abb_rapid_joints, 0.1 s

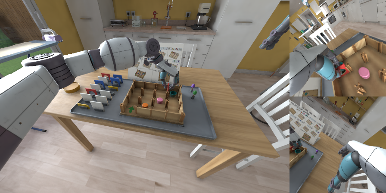R joints 128 67 -56 113 -102 95 -138, 693 -350 367, 0 0 -100, 100 0 0, 119, tips 21 -14 152, 30 130 154, 6 130 155. L joints 121 31 -85 83 115 -62 -48, 803 -22 92, 0 -7 -100, 4 100 -7, 11, tips 21 -43 153, 30 -74 154, 6 -74 154. Torso joints 271. Base. Head 12 42. Camera 262 17 476, 73 15 -67, 21 -98 0
T_ROB_R: MoveAbsJ [127.6,66.9,-56.3,113.4,-102.3,95.2,-138.1], vmax, fine, tool0;
T_ROB_R: g_MoveTo 119.0;
T_ROB_R: Set_thumb [21.3,-13.6,151.9];
T_ROB_R: Set_index [29.9,129.6,153.6];
T_ROB_R: Set_middle [5.7,130.3,154.5];
T_ROB_L: MoveAbsJ [121.4,31.4,-84.7,83.0,114.7,-62.1,-48.2], vmax, fine, tool0;
T_ROB_L: g_MoveTo 10.6;
T_ROB_L: Set_thumb [21.2,-42.9,152.5];
T_ROB_L: Set_index [29.6,-73.8,153.7];
T_ROB_L: Set_middle [5.6,-74.0,154.2];
Set_torso [270.9];
Set_base [0.0,0.0,0.0];
Set_head [12.0,42.1];

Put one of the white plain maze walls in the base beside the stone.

T_ROB_L: MoveAbsJ [122.2,31.5,-84.0,83.1,114.9,-63.1,-47.6], vmax, fine, tool0;
T_ROB_L: g_MoveTo 12.5;
T_ROB_L: Set_thumb [21.3,-41.9,153.4];
T_ROB_L: Set_index [29.6,-74.4,154.5];
T_ROB_L: Set_middle [5.6,-74.8,154.2];
Set_base [0.1,0.1,0.0];
